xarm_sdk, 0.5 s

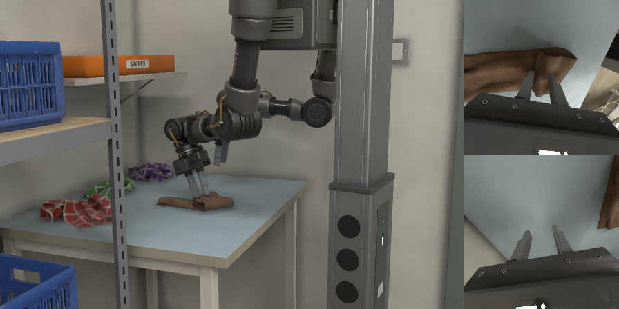R 424 -128 881, 17 3 -98, -16 99 0, 42. L 359 82 823, -37 2 -93, -93 4 37, 30. Base. Camera -557 1397 1236, 51 -84 -18, -85 -52 -1
right.set_servo_cartesian([424.2, -127.6, 881.4, -180.0, 10.1, -171.0])
right.set_gripper_position(328)
left.set_servo_cartesian([358.8, 82.5, 823.1, 158.1, 0.0, -92.6])
left.set_gripper_position(233)
base.move(0.0, 0.0, 0.0)

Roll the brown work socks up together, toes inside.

right.set_servo_cartesian([424.1, -127.5, 881.4, -179.9, 10.1, -171.0])
left.set_servo_cartesian([377.8, 83.0, 831.2, 160.9, 0.1, -92.6])
